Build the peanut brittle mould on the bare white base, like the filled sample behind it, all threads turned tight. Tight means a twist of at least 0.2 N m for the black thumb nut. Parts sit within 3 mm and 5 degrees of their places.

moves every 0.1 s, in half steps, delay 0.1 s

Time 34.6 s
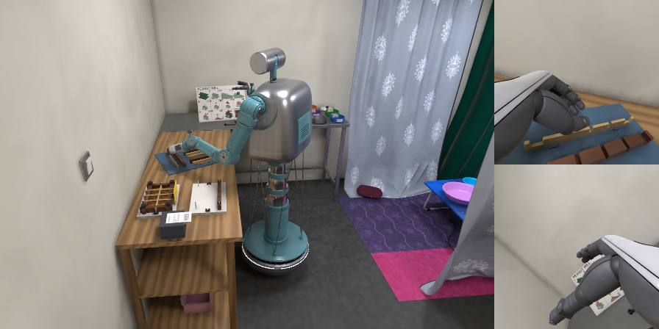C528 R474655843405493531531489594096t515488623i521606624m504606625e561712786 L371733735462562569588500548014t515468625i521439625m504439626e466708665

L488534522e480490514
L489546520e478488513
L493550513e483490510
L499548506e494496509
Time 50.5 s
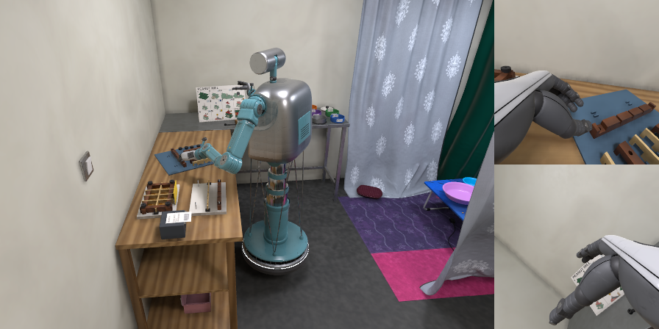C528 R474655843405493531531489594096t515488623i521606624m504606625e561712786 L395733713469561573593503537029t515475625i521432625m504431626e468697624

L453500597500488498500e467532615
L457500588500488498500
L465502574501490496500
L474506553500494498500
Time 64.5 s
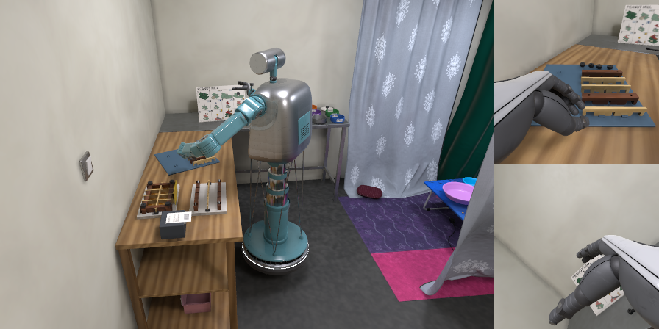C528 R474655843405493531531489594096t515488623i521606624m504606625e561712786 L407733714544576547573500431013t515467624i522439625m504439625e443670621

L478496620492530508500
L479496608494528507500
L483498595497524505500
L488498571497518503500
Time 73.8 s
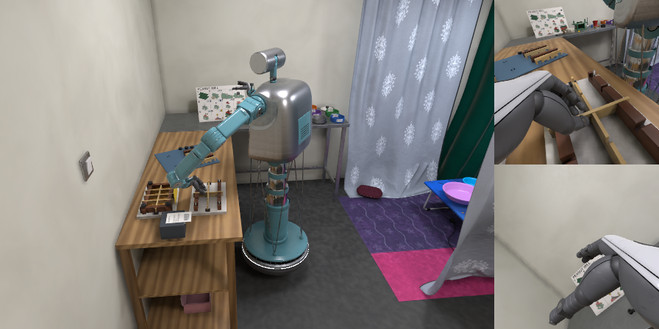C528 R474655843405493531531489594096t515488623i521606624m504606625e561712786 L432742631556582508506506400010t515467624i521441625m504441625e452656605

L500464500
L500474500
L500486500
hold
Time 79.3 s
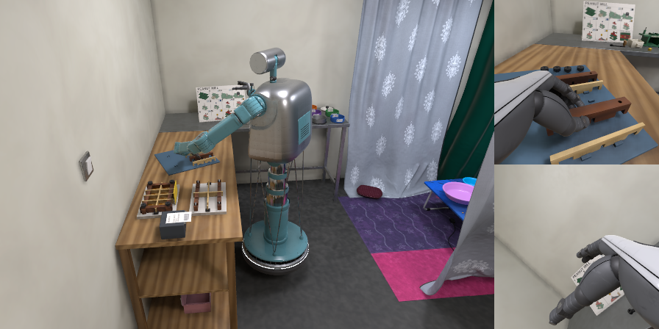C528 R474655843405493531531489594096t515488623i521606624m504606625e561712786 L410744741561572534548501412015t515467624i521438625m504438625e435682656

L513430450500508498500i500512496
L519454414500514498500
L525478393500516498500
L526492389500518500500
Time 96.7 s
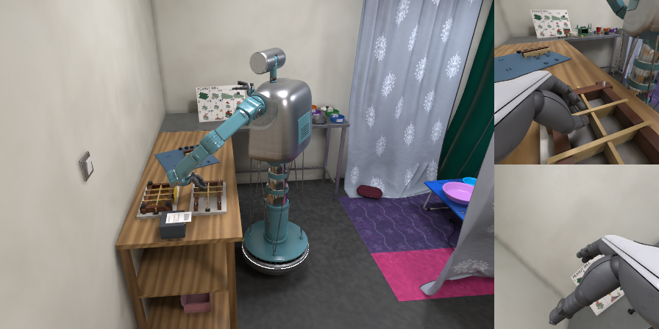C528 R474655843405493531531489594096t515488623i521606624m504606625e561712786 L431744643564576510509506401009t515465624i521441625m504441625e450661609

L500464500i500499500
L500474500
L500486500i500499500
hold
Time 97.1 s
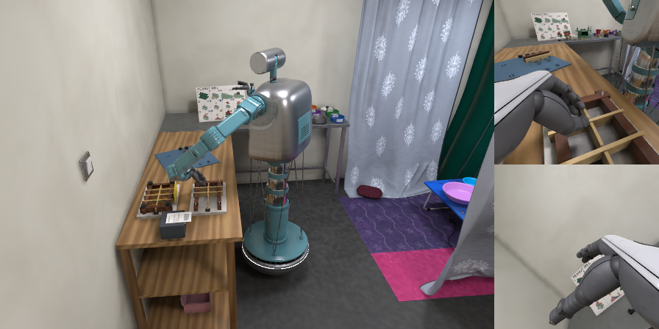C528 R474655843405493531531489594096t515488623i521606624m504606625e561712786 L431736643564576510508506401013t515467624i521440625m504439625e451655606

hold
hold
hold
Le491494504
hold
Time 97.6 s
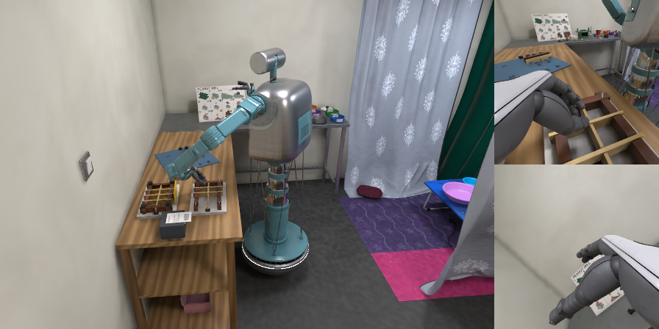C528 R474655843405493531531489594096t515488623i521606624m504606625e561712786 L431735643564576511509507401013t515467624i521439625m504439625e451655606

Le488490505
hold
Le490490506
hold
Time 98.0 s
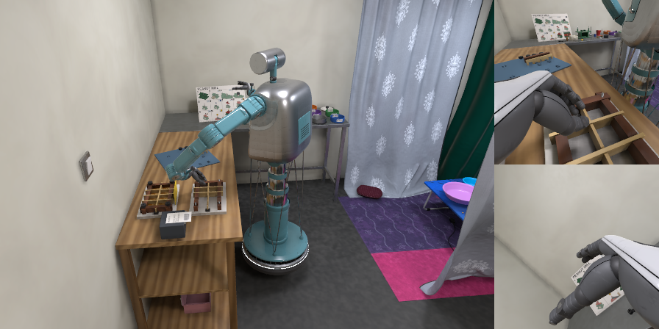C528 R474655843405493531531489594096t515488623i521606624m504606625e561712786 L431735643564576511509507401013t515467624i521439625m504439625e449653607

Le490492506
hold
Le488490507
hold
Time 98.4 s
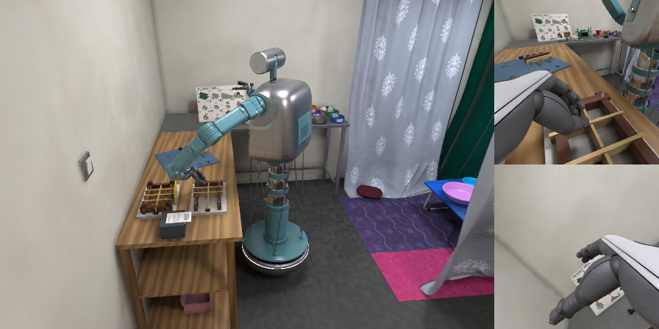C528 R474655843405493531531489594096t515488623i521606624m504606625e561712786 L431735643564576511509507401013t515467624i521439625m504439625e447651608

Le488492507
R495506495499498498500t500505501i500495501m500494500 L498498501500494498500
R487516486497494495500t500511501i500489501m500489500 L486492507500484498500
R475530475496490491500i500488501m500488500 L476484515499470496500
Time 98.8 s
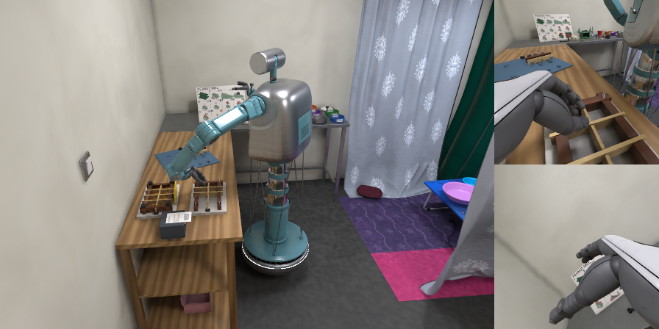C528 R473656842405494530530489595096t515490624i521603625m504604625e561712786 L430734644564576513511507401013t515467624i521439625m504439625e446650609

R462544464495486486500t500512500i500488500m500488500 L464478522500458494500
R452556455494482482500t500512500i500489500m500488500e505500497 L453472530501448494500
R445564449493480480500t500513500i500489500m500488500e501498502 L449468532502438492500
R441568446491478477500t500513500i500489500m500488500e497498505 L446464536502434492500
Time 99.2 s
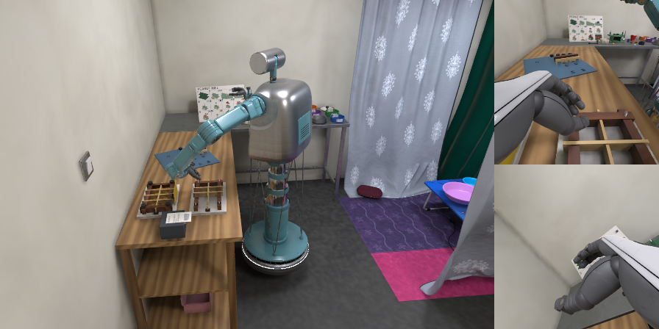C528 R465666834402505520519490598067t515505624i521587626m504588625e561712785 L422730650560573532542506409013t515467624i521439625m504439625e448648606

R440568444494478476500t500512500i500488500m500488500e490498506 L446464536502434492500
R440570444496478476500t500510500i500488500m500488500e488498507 L445464538504434493500
R440572444496478476500t500509500i500490500m500489500e484498508 L448466536506434493500
R440570444496478476500t500507500m500495500e477498509 L447464538505434495500
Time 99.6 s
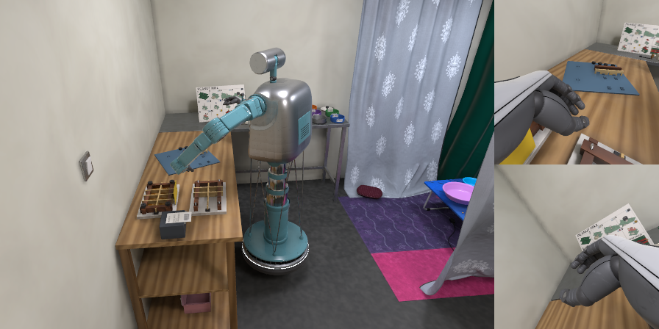C528 R452682822403522504503492600039t515519624i521573626m504574625e560712785 L410722658542569558579503439013t515467624i521439625m504439625e456643600

R438568443498478475500t500502500m500497500e471496509 L447464538507432498500
R447560450499480479500t500503500m500499500e471496507 L454470534507440498500
R460546461498486483500t500504499i500496499m500497499e476498506 L467478525505456497500
R470536472499488487500t500501500i500499500m500499500 L472482520502466499500
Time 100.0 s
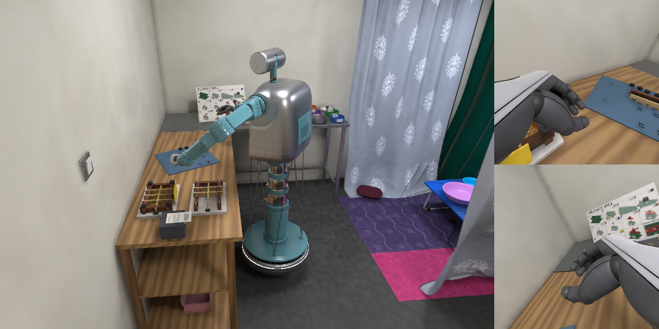C528 R441695810408537490487495599030t515524624i521569626m504569625e554712787 L399715666515565574598503478013t515467624i521439625m504439625e462641596

R471532474501490488500t500501500 L475484516502468500500
R473530475500490490500i500502500 L477484517502470499500
R475528477500492490500i500501500 L482486516502474499500
R476524480500492492500e484494508 L485488517502478499500e521546497
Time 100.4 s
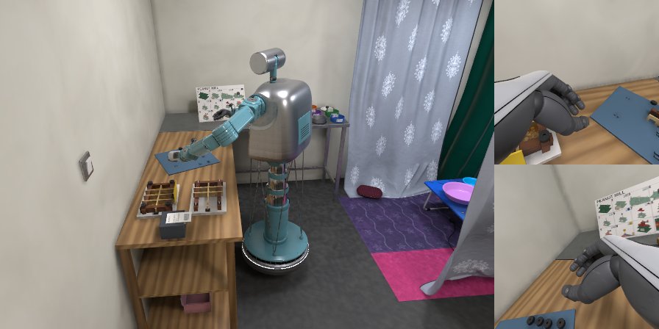C528 R435702805412544484480496598028t515525624i521568625m504568625e550711787 L394712670499564577600501500013t515467624i521439625m504439625e466645595

R478524480500492492500e485492519 L483488518504478499500e503524503
R480524481500492492500e486490523 L480486516504476501500e486500505
R480524481500494492500e484492516 L480486516504476501500e478490507
R471530476502492490500 L477482519504470501500e464480514
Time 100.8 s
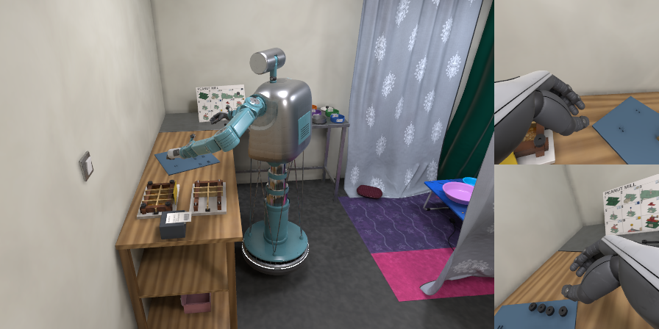C528 R431708800416550479475497597028t515525624i521568625m504568625e547710790 L390710673486563577599501517013t515467624i521439625m504439625e468651595

R456548460504486484500e459488508 L464474530506456500500e433464531
R448558452503482480500e449480516 L458470537506448501500
R454550460502484482500e453480513 L465474532506456501500
R465540468503488486500e463486501 L474482520504468501500e447482538
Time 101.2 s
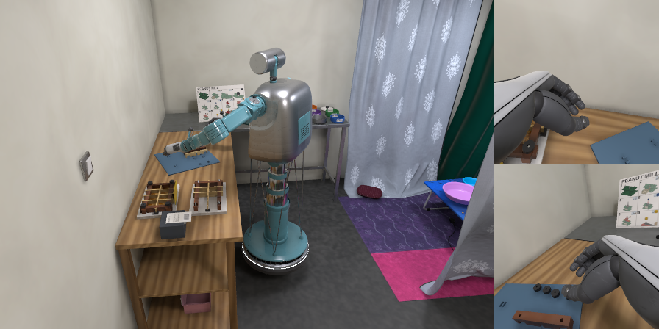C528 R422718792424559473465498594028t515525624i521568625m504568625e539707792 L382705679464560572589500545013t515467624i521439625m504439625e456644600

R470534470503490488500 L480486514502474500500e463498532
R468534469503490488500 L484490515502476500500e470510530
R463542466505488487500 L483488518501478502500e473516526
R461544466505488487500 L486492513502482500500e481516520
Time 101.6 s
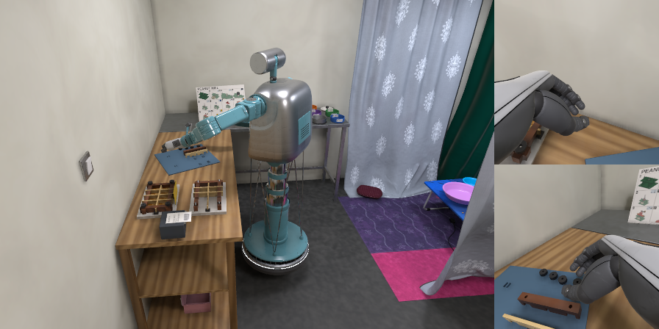C528 R416726786432566469458500591028t515525624i521568625m504568625e531705791 L377701682451558565579500561013t515467624i521439625m504439625e447643607

R468534469505490489500 L492496506502490500500
R478520480502492492500
R490510489501496496500
hold
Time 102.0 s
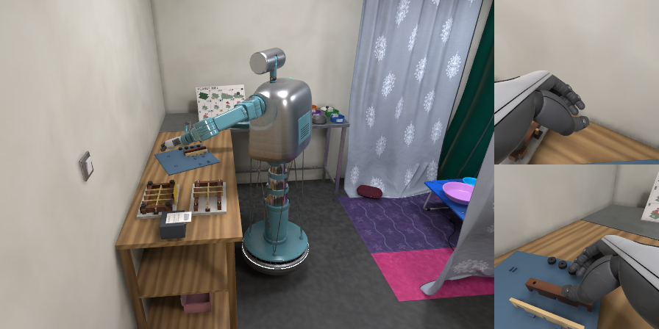C528 R410732780439572466452500588028t515525624i521568625m504568625e524702788 L376701683446557562575500566013t515467624i521439625m504439625e444645610

hold
hold
R493510496
R485520492
R480534489
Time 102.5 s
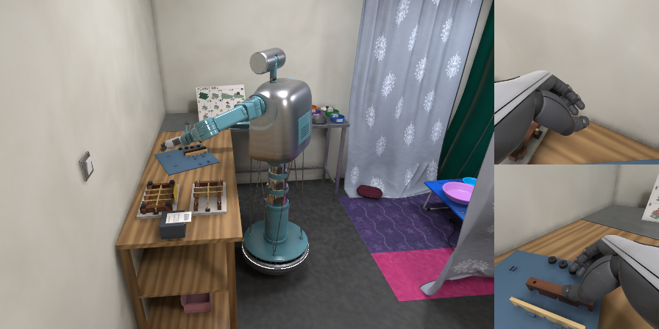C528 R410732780439572467452500588028t515525624i521568625m504568625e523702787 L376701683446557562575500566013t515467624i521439625m504439625e444645610

R480546489
R487550493
R495548497e489494495
R500538500e491494504
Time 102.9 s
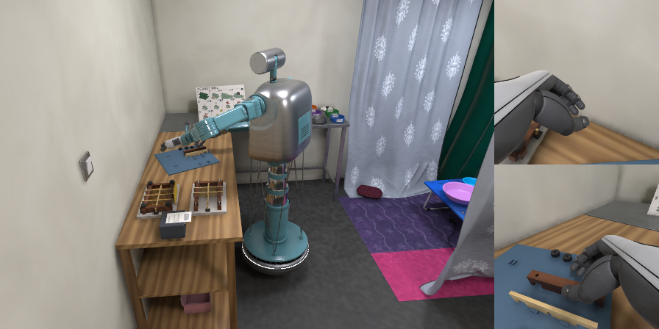C528 R406740778439572466452500588028t515525624i521568625m504568625e519701783 L376701683446557562575500566013t515467624i521439625m504439625e444645610

R500524502e492494506
R502512500
hold
hold
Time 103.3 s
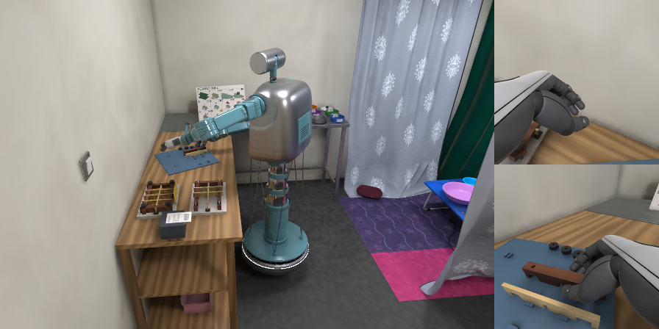C528 R406747778439572467452500588028t515525624i521568625m504568625e518700784 L376701683446557562575500566013t515467624i521439625m504439625e444645610

R500500500
hold
Rt500505500i500495500m500495500
hold
R498500500502500499500i500495500m500495500
Rt500504500i500495500m500495500
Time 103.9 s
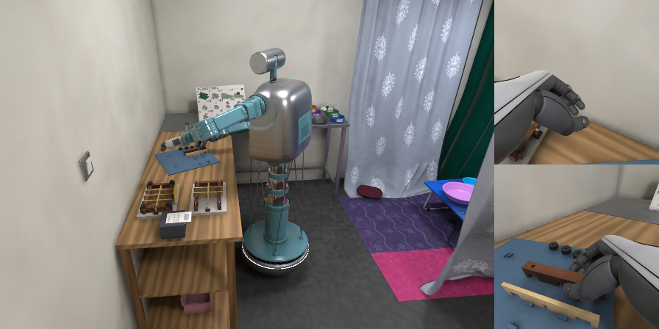C528 R406747778439572467452500588020t515529624i521564625m504564625e518700784 L376701683446557562575500566013t515467624i521439625m504439625e444645610

Rt500504500i500495500m500495500
Rt500499500i500494500m500499500
Rt500507498i500496499m500498499
Rt501515496i499493497m500496498
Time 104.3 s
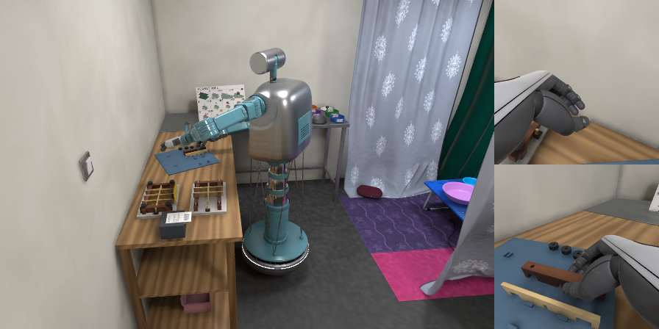C528 R405747778439572467452499588018t515529625i521561626m504562626e517700783 L376701683446557562575500566013t515467624i521439625m504439625e444645610

R502490500t502522493i499490495m500494497
R502474500t502520493
R507454504500494500500t502520493i500487495m500492497
R516434508500486500500
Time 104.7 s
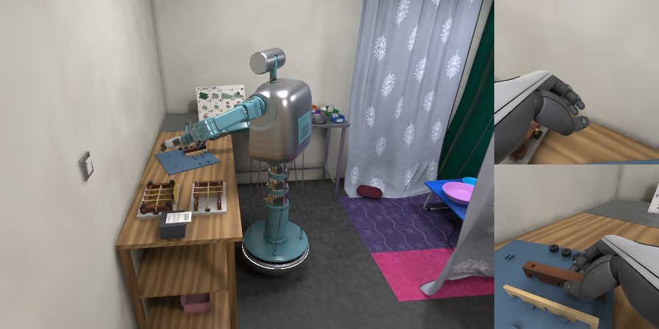C528 R406744778440573467452500588015t515532624i521562625m504562625e518700784 L376701683446557562576500566013t515467624i521439625m504439625e444645610

R529434516500476500500
R541450518498468500500e540484588
R547470520498462500500
R548484522498460500500
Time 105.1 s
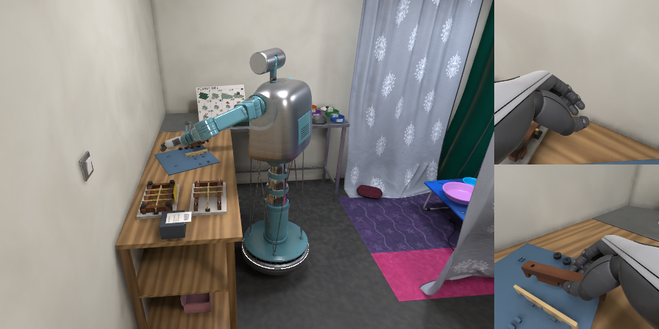C528 R413732780447573457437500578014t515532624i522561625m504561625e524699797 L376701683446557562576500566013t515467624i521439625m504439625e444645610

R546492522500460500500
R546494522500460500500
R548494522498462500500
R548494524498462500500
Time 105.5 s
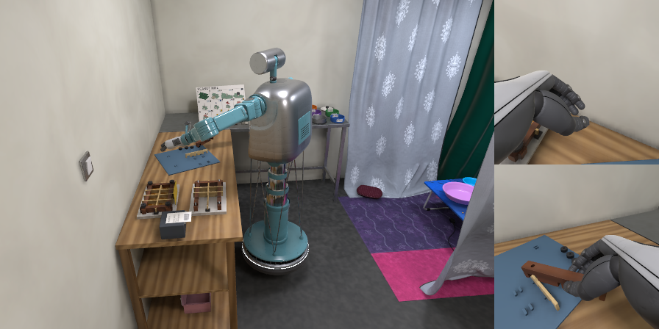C528 R423730784461573444418500557014t515532624i522561625m504561625e532692814 L376701683446557562576500566013t515467624i521439625m504439625e444645610

R548494522498460500500
R546496524498462500500
R545496528500464500500
R545494526500464500500
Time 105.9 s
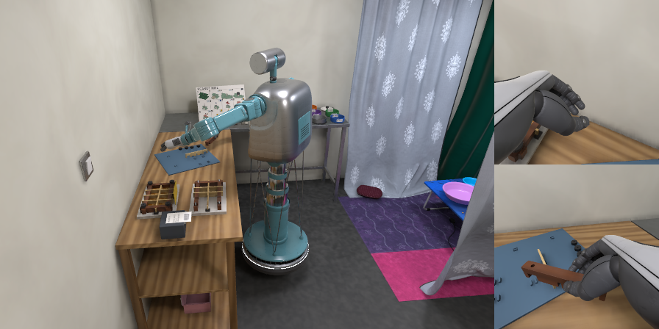C528 R432730787476572435407500536014t515532624i522561625m504561625e536679826 L376701683446557562576500566013t515467624i521439625m504439625e444645610

R546492522500462500500
R547494518498460500500
R545494517498460500500
R545494519500460500500
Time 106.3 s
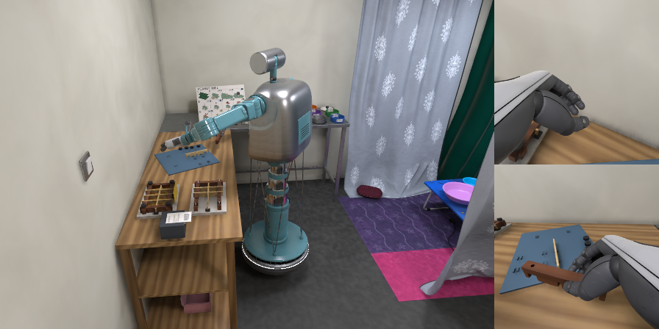C528 R444728792496572431400501507014t515532624i522561625m504561625e539677829 L376701683446557562576500566013t515467624i521439625m504439625e444645610

R545494519500462500500
R547496518500462500500
R543494517500464500500
R537494516500468500500
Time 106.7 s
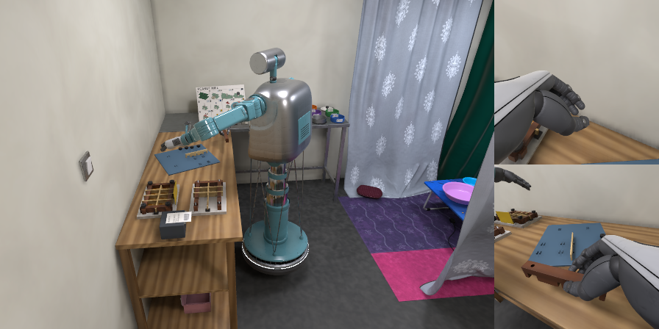C528 R454727796514572433402500479014t515532624i522561625m504561625e540677829 L376701683446557562576500566013t515467624i521439625m504439625e444645610

R528496511500474500500
R521498507500482500500
R511498505500490500500
hold
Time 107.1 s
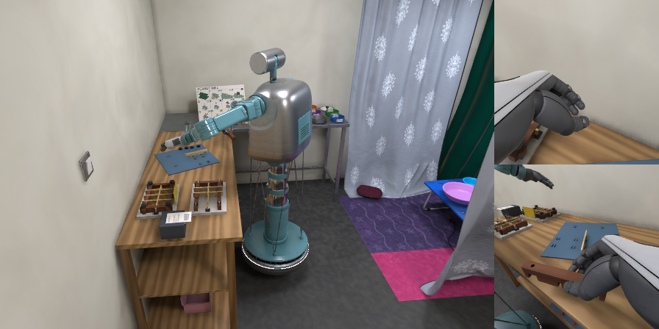C528 R460726799525572436407500464014t515532624i522561625m504561625e538676829 L376701683446557562575500566013t515467624i521439625m504439625e444645610

R502500500500498498500
hold
hold
hold
B500501504
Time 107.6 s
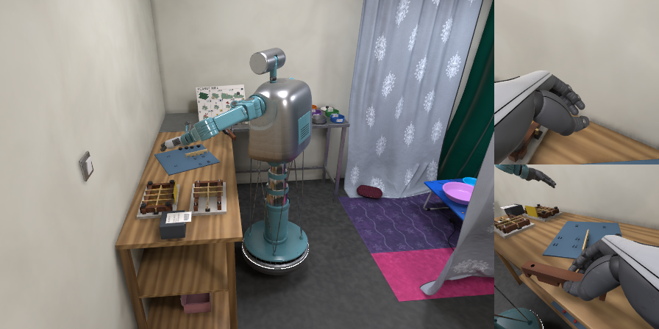C528 R461726799526572436407501463014t515532624i522561625m504561625e537676829 L376701683446557562576500566013t515467624i521439625m504439625e444645610

B500504511
B500507520
B500510528
B500513536
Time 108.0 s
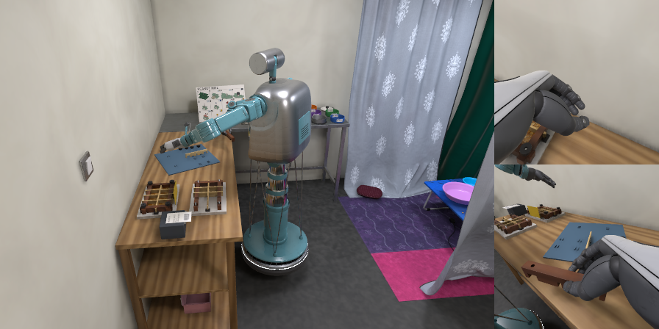C528 R456726794529572437409501459014t515532624i522561625m504561625e533676828 L376701675444557560573500569013t515467624i521439625m504439625e446645605

B499516544
B499518550
B499520556
B499522562
